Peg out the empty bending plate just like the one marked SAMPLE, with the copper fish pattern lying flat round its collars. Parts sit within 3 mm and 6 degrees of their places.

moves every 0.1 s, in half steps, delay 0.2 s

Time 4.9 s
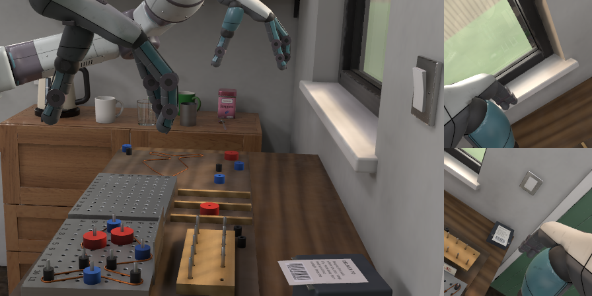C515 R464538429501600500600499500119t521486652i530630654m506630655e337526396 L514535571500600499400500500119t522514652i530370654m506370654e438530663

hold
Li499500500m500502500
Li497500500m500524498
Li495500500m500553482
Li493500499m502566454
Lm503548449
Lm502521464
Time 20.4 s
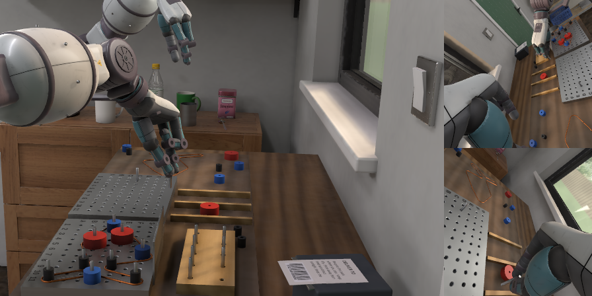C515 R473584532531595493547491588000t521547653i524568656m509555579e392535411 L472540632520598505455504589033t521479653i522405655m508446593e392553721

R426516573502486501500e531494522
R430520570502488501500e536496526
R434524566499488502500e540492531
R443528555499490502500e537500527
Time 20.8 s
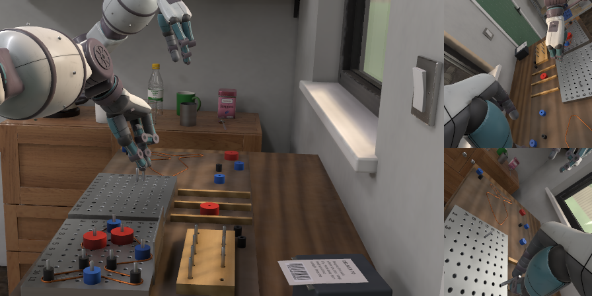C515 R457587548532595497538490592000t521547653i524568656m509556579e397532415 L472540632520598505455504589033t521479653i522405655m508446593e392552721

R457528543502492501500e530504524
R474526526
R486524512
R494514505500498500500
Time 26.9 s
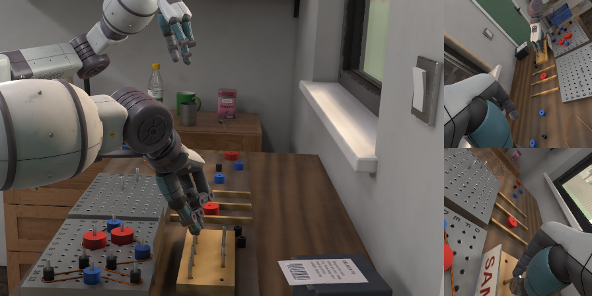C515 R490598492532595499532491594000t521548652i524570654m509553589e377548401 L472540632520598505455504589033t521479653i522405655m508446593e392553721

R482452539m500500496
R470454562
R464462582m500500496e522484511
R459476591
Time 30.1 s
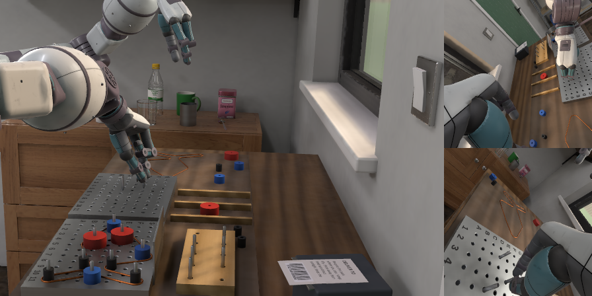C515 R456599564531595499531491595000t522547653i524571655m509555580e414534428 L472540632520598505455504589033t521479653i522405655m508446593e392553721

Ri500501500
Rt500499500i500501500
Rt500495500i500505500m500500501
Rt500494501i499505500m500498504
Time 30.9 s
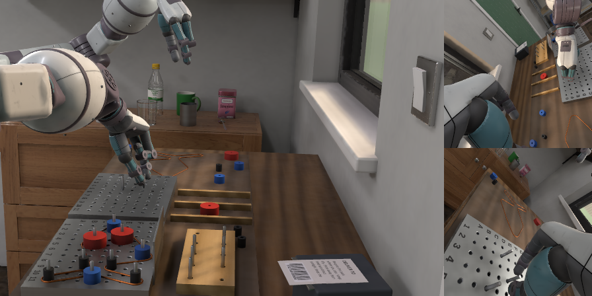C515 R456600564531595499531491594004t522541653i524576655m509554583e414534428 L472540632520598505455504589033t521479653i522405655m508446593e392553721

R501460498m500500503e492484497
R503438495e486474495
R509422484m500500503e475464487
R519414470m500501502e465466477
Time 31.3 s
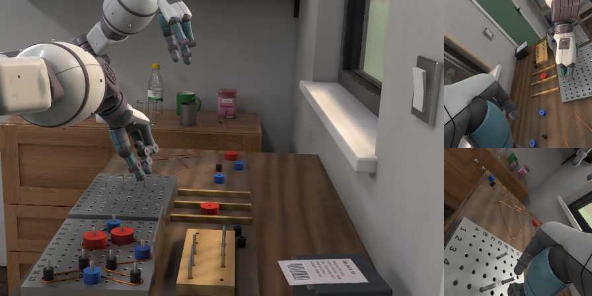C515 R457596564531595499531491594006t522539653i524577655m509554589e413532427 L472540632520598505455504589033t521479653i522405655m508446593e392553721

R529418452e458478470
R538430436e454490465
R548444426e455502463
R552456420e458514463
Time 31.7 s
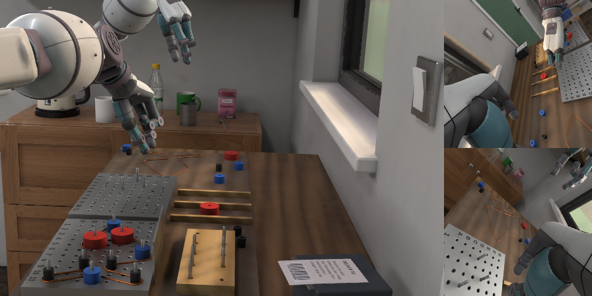C515 R460578558532595499531490594006t522539653i524577655m509554592e406526423 L472540632520598505455504589033t521479653i522405655m508446593e391553721

R553470415e463522466
R556482412e463524466
R556492412500500500500e468524472
R557500410e473528476
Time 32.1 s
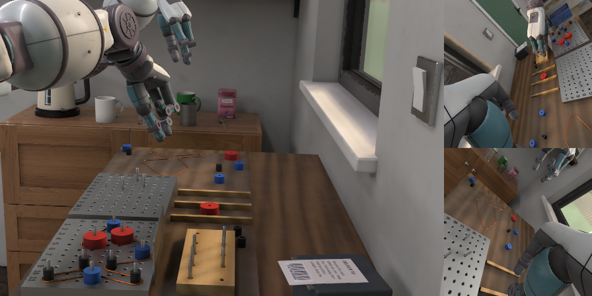C515 R471569541531595499531490594007t522539653i524577655m509555592e397529415 L472540632520598505455504589033t521479653i522405655m508446593e391553721

R558508411
R557518413
R554526413
R553534415
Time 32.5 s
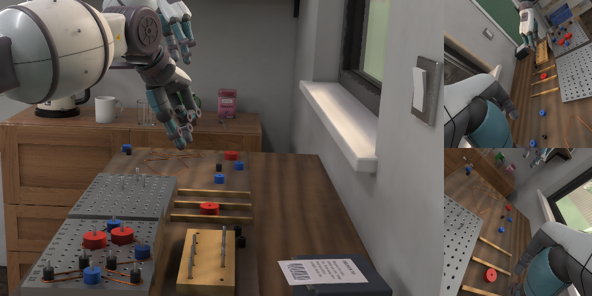C515 R483568522531595500531490594007t522539653i524577655m509555592e390534410 L472540632520598505455504589033t521479653i522405655m508446593e391553721

R551544418e491534489
R548556426
R542568434
R533574447
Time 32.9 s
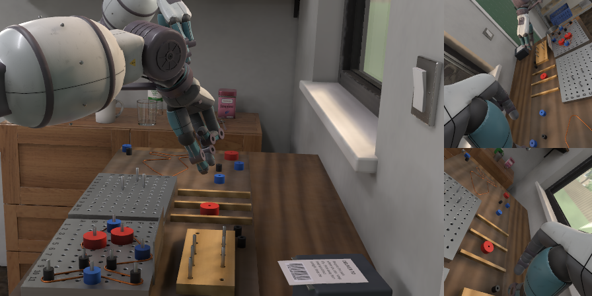C515 R495575504531595500531490594007t522539653i524577655m509555592e387540407 L472540632520598505455504589033t521479653i522405655m508446593e391552721

R524574463
R514570480
R505556493t500502500i500498500
R501542498t500504500i501496500
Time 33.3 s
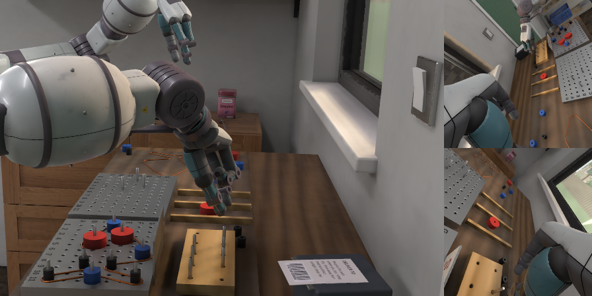C515 R502590492531595499532490594007t522539653i524577655m509555592e386546405 L472540632520598505455504589033t521479653i522405655m508446593e391552721

R498526499
Rt500503500i501496500
Rt499503500i500496500
Rt500503500i500496500
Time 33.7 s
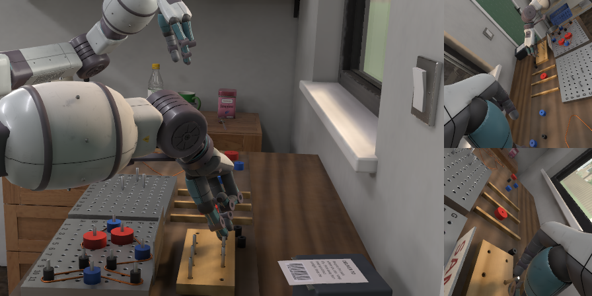C515 R503600492532595499532490594002t522542653i524574655m509555592e386548405 L472540632520598505455504589033t521479653i522405655m508446593e391552721

Rt500503500i500496500
Rt500503500i500495500
R500498500t500499500i500499500
R500496500t501503499i501496498m500500499
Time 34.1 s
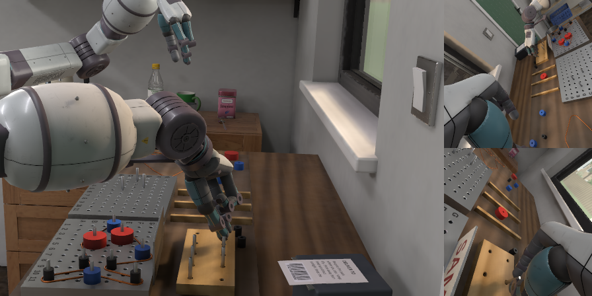C515 R503600491532595499532490594000t522545653i524570655m509555592e386548405 L472540632520598505455504589033t521479653i522405655m508446593e391552721

R500492500t501507498i501494497m500499496
R500488500i501495498
R500480500m500500496e502504501
R499470502i501494498m500500496e498498499
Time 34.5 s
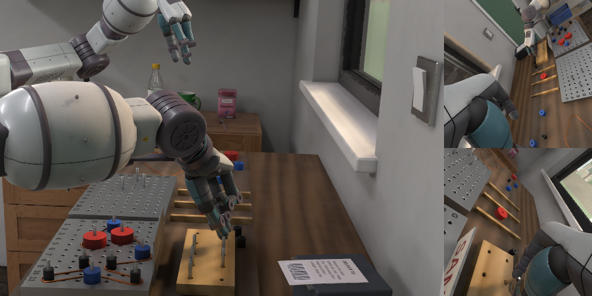C515 R503599491532595499532490594000t522545653i525568654m509554591e386548405 L472540632520598505455504589033t521479653i522405655m508446593e391552721

R488460506500498500500m500500496e497490498
R468448517500494500500m500500496
R446448528500492500500
R427456537500488500500m500500496
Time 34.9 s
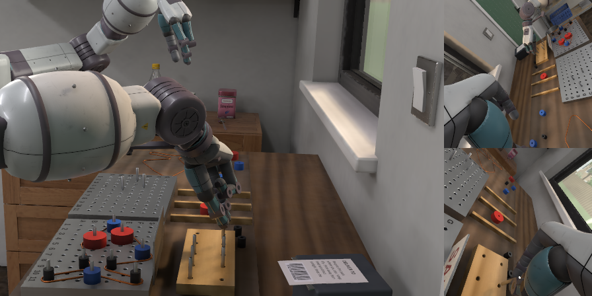C515 R502593492532595499531490595000t522546653i525568654m509554586e386547405 L472540632520598505455504589033t521479653i522405655m508446593e392552721

R415468543500486500500
R410480544500484503500
R407488547500484503500m500501498e470504486
R407494547502484501500e470510486
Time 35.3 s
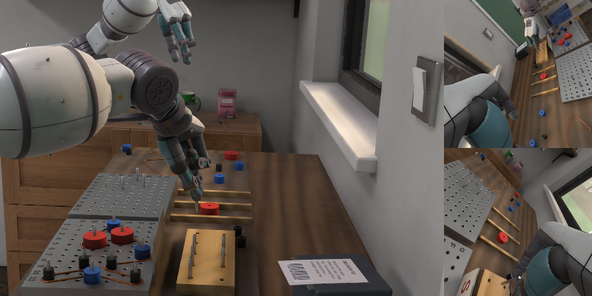C515 R487584499533595502524490597000t522546653i525568654m509554581e380545402 L472540632520598505455504589033t521479653i522405655m508446593e392553721

R407498547502484501500e472510487
R407504547500484503500
R407510547500484503500
R409514548502484501500
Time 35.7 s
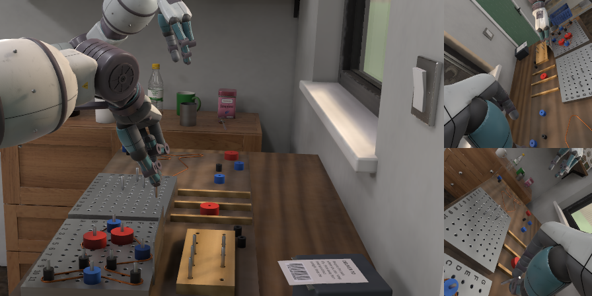C515 R468582509532595505513490599000t522546653i525568654m509555579e373546400 L472540632520598505455504589033t521479653i522405655m508446593e391552721

R410520547502484501500
R415526543500484503500
R426532538500486503500
R442538530502490501500e494514498
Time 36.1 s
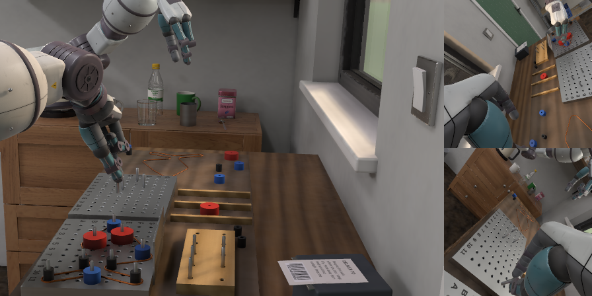C515 R448584520531595509501490600000t522546653i525568654m509555579e369546398 L472540632520598505455504589033t521479653i522405655m508446593e392553721

R460538521502492501500e498516499
R479534509e498514499
R492522504
R497512500
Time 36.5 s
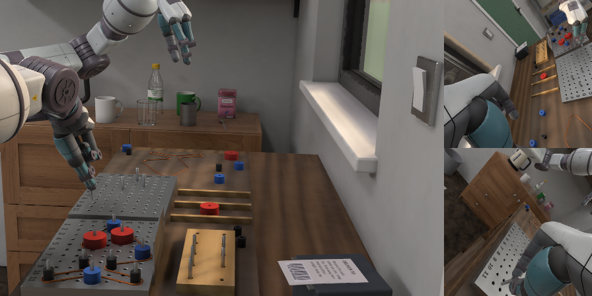C515 R435592526530595511494490599000t522546653i525568654m509555579e367549397 L472540632520598505455504589033t521479653i522405655m508446593e392553721

hold
R500500500
hold
R500502500
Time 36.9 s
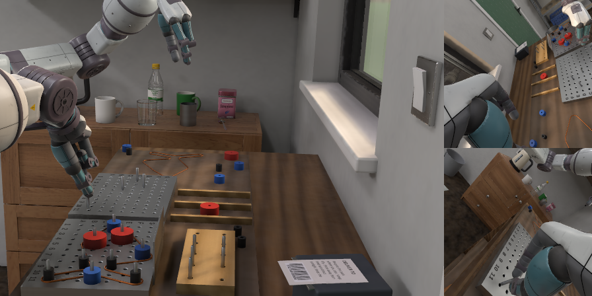C515 R434595527530595512493490599000t522546653i525568654m509555579e367550397 L472540632520598505455504589033t521479653i522405655m508446593e392553721

R500504500
R501508498
R501510498
R500514500
R499520502
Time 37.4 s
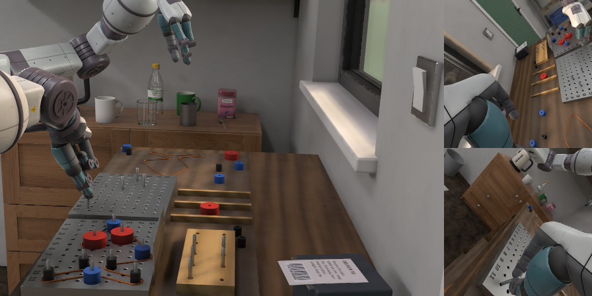C515 R434596526529595512493490599000t522546653i525568654m509555579e367550397 L472540632520598505455504589033t521479653i522405655m508446593e392553721

R500520500t500503499i500497499
R500512500t500501500i500499500
R500504500t500499500i500501500
hold
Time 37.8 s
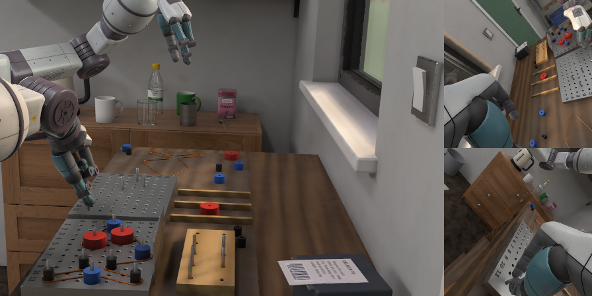C515 R434600526529595512493490599000t521546653i525568655m509555579e367551397 L472540632520598505455504589033t521479653i522405655m508446593e392553721

Rt500499500i500501500
Rt500499500i500501500
Rt500495500i499505500
Rt500494500i499507500m500500502
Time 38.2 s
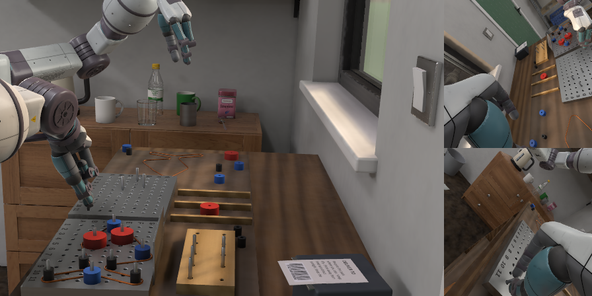C515 R434600527529595512493490599000t521544653i525570655m509555579e367551397 L472540632520598505455504589033t521479653i522405655m508446593e392553721

Rt500496500m500499509
Rm500500507
R500494500m500500504
R500480500i500501500m500500503
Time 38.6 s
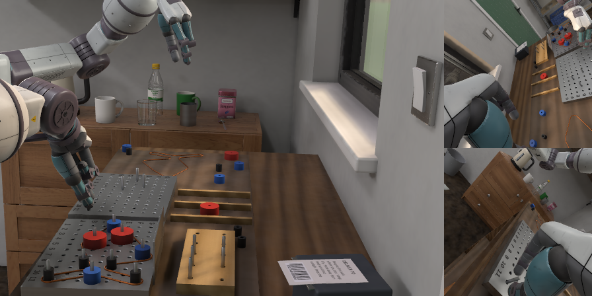C515 R434600527529595512493490599006t521539653i524576655m509554585e367551397 L472540632520598505455504589033t521479653i522405655m508446593e392553721

R504462498
R510440493
R523428482m499500503
R542426466500502500500e500490500
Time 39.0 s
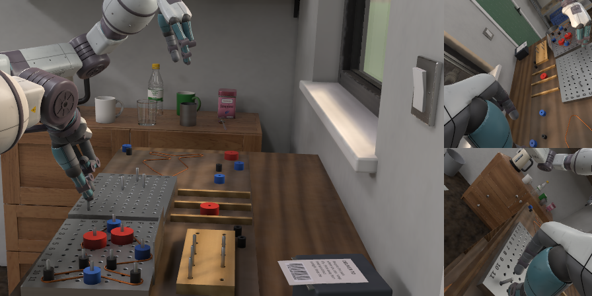C515 R435594526530595512493490599006t521539653i524577655m509554589e367549397 L472540632520598505455504589033t521479653i522405655m508446593e392553721

R559434451499504502500m500500503
R570448440499504502500
R577460437500504500500
R581472435500504500500
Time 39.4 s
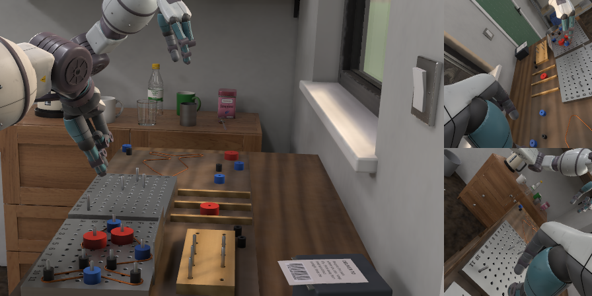C515 R444579518529595511495490599006t521539653i524578655m509554592e367547397 L472540632520598505455504589033t521479653i522405655m508446593e391552721

R582482433498504499500
R582492433498506499500
R582500433498506499500e518504506
R582512433498506499500e524510507
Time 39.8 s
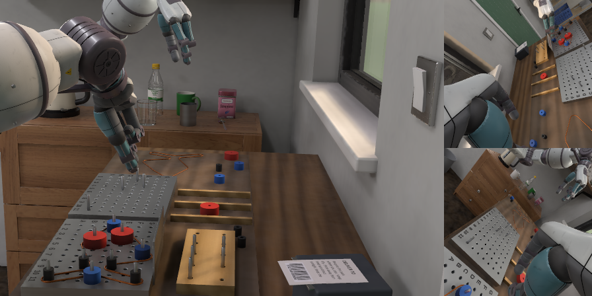C515 R462574504530595511497489599006t521539653i524578655m509554592e368545398 L472540632520598505455504589033t521479653i522405655m508446593e391552721

R582526433
R577540437498504499500
R567556444498504499500
R554570455498504499500
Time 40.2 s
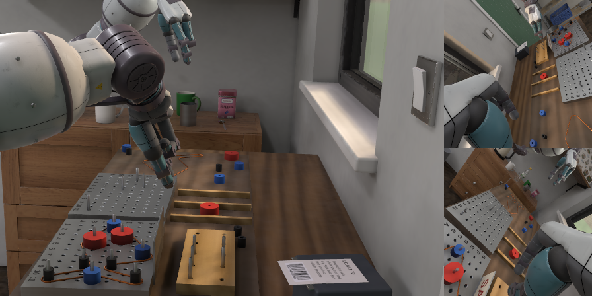C515 R479577490530595510500490599006t521539653i524578655m509554592e373547399 L472540632520598505455504589033t521479653i522405655m508446593e391552721

R540576467498504499500
R522574483
R507560493t500502500i500498500
R500544497t500504500i500496500
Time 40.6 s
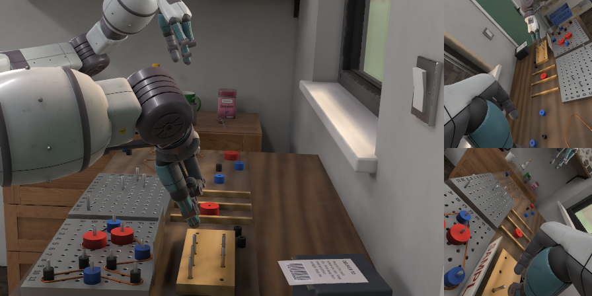C515 R490591481530595509503490599006t521539653i524578655m509554592e377549401 L472540632520598506455504589033t521479653i522405655m508446593e391552721

R500528500t500504500i500495500
Rt500504500i500495500
Rt500504500i501495500
Rt500504500i501495500
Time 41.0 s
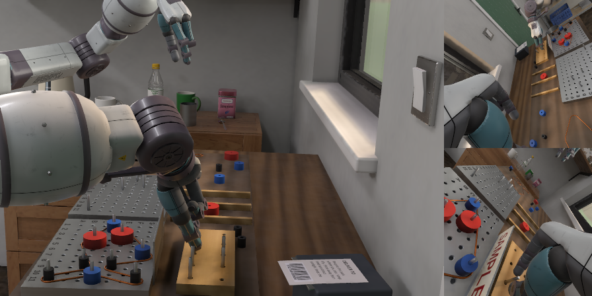C515 R490600480531595508503490599001t521543653i524573655m509554592e377551400 L472540632520598505455504589033t521479653i522405655m508446593e391552721

Rt500504500i501495500
Rt500499500i500497500
Rt500503499i500496499
R500496500t501507497i501494497m500500496
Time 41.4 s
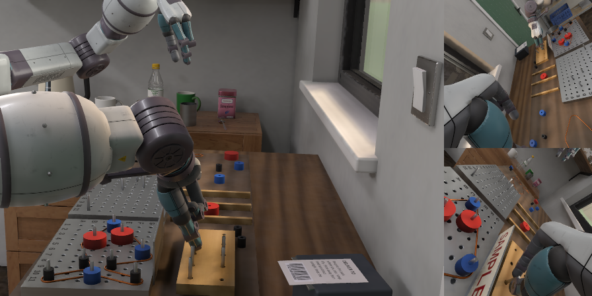C515 R490600480531595508503490599000t521546653i525569656m509554592e377551400 L472540632520598505455504589033t521479653i522405655m508446593e391552721

R500492500
R500486500t501508498i501493498m500500496
R499480502m500500496e500502500
R498468503m500500496
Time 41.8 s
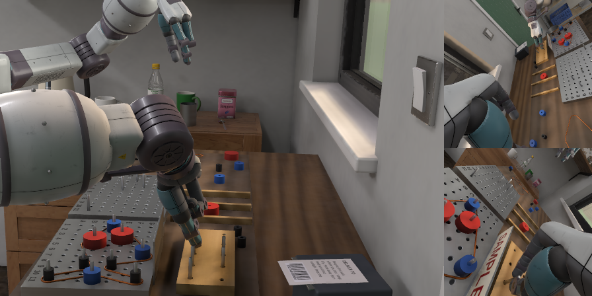C515 R490599480531595508503490599000t522547652i525568655m509554589e377551400 L472540632520598505455504589033t521479653i522405655m508446593e391552721

R495460514m500500496
R488448538m500500496
R479450564
R474460585m500500496
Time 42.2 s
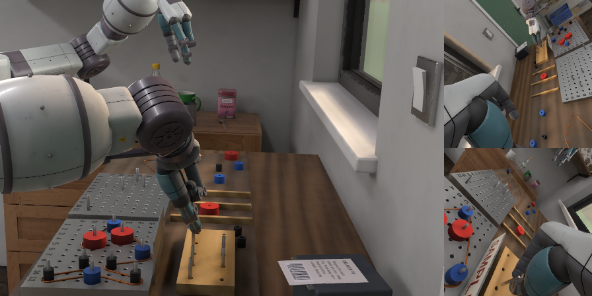C515 R489592482531595508503490599000t521547653i525568655m509554584e377550401 L472540632520598505455504589033t521479653i522405655m508446593e392553721

R470476597e522484511
R468488600e525488513
R467496602m500502499e531490515
R467500602
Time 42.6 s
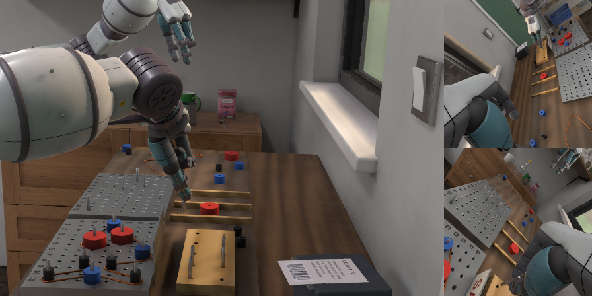C515 R483584501531595508503491600000t521547653i525568655m509554580e380546403 L472540632520598505455504589033t521479653i522405655m508446593e392553721

R467504602
R465514600
R468516600
R470522597e547488531
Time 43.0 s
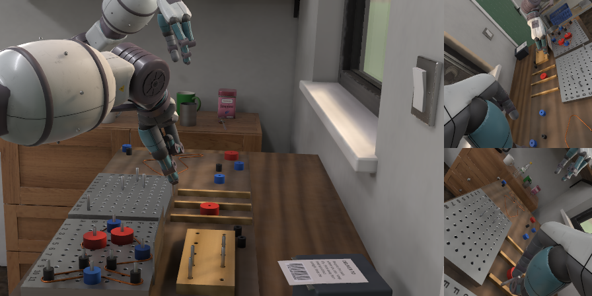C515 R476585522531595508503491600000t521547653i525568655m509556579e388543407 L472540632520598506455504589033t521479653i522405655m508446593e391552721

R473526586e545496530
R476528571
R483528552
R489530529
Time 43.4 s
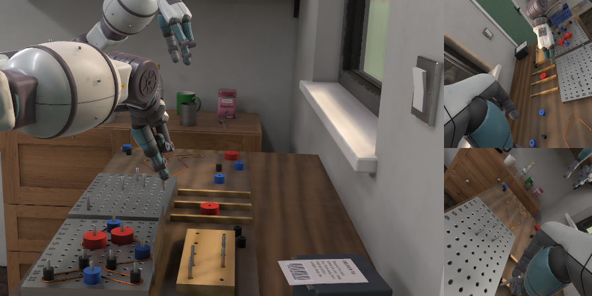C515 R470590542530595508503491600000t521547653i525568655m509556579e398540413 L472540632520598505455504589033t521479653i522405655m508446593e392553721

R495522514
R498512503
hold
R500500500
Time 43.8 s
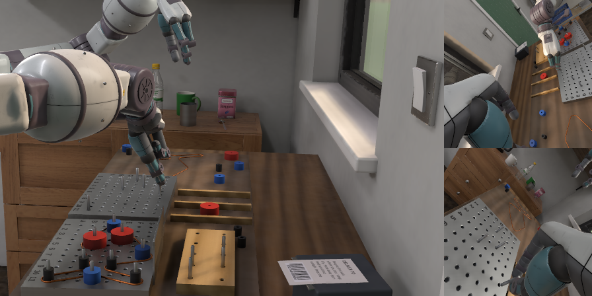C515 R468595548530595509503490599000t521547653i525568655m509556579e402539417 L472540632520598505455504589033t521479653i522405655m508446593e391552721

hold
hold
R500504503
R500506503
R499510502
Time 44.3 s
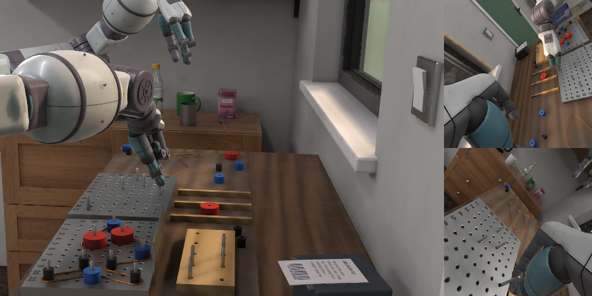C515 R468595548531595509502490599000t521547653i525568655m509556579e402539417 L472540632520598505455504589033t521479653i522405655m508446593e391552721

R500514500
R501520496
R501520496t501504499i501496499
R500514497t500501500i500499500
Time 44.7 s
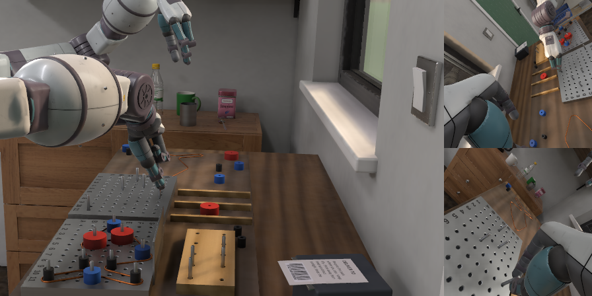C515 R468598548531595509502490599000t521547653i525568655m509556579e403540417 L472540632520598505455504589033t521479653i522405655m508446593e391552721

Rt500499500i500501500
hold
Rt500499500i500501500
Rt500499500i500501500
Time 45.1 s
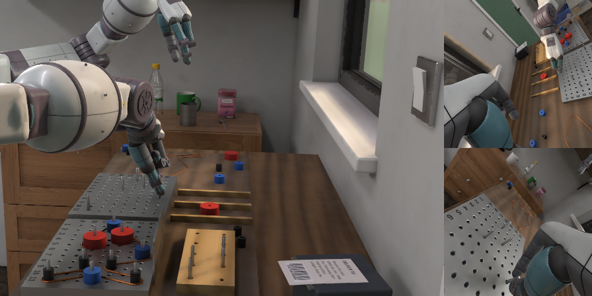C515 R468600548531595509502490599000t521545653i524569656m509556579e403541417 L472540632520598505455504589033t521479653i522405655m508446593e391552721

Rt500496500i499504500
Rt500493500i499508500m500499506
Rm500500506
Rt500497500m500499505
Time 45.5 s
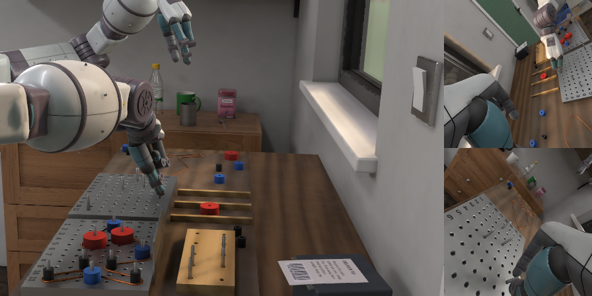C515 R468600548531595509502490599001t521543653i524572655m509556579e403541417 L472540632520598505455504589033t521479653i522405655m508446593e391552721

Ri500501499m500497506
R502496501m500498506
R500482500m499500506
R501464498m500500503e497490500
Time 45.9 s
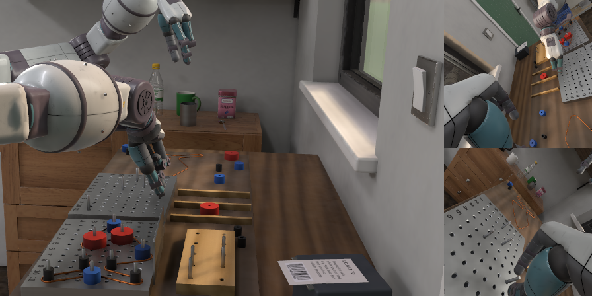C515 R468600548531595509502490599006t521538653i524577655m509553588e403541417 L472540632520598505455504589033t521479653i522405655m508446593e391552721

R503444492m500501502e491484496
R508430481e488482496
R517420466e479486488
R527422448500502500500
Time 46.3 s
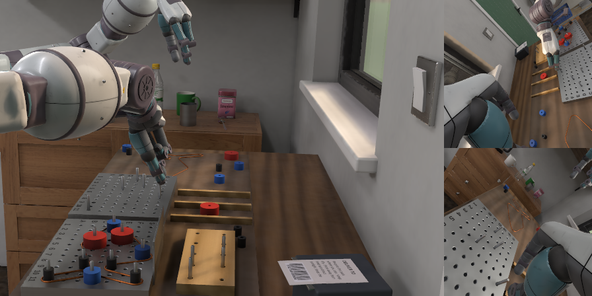C515 R468591547531595509503490599007t521538653i524577655m509554592e402539416 L472540632520598505455504589033t521479653i522405655m508446593e391553721

R534434431
R540450420499502502500
R544464414499502502500
R546474412e477512484
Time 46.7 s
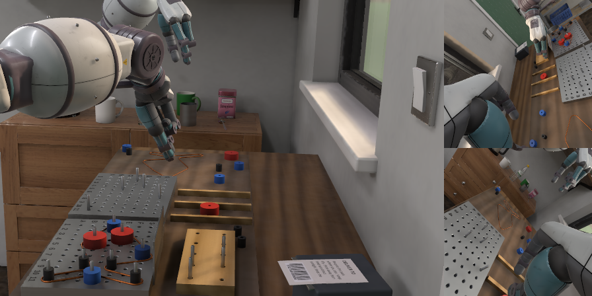C515 R474576535531595509503490599007t521538653i524577655m509554592e396536413 L472540632520598505455504589033t521479653i522405655m508446593e392553721

R547486410500502500500e478520482
R549496407e480516486
R549504407498504499500e482514487 Le500498500
R546514408e484516488
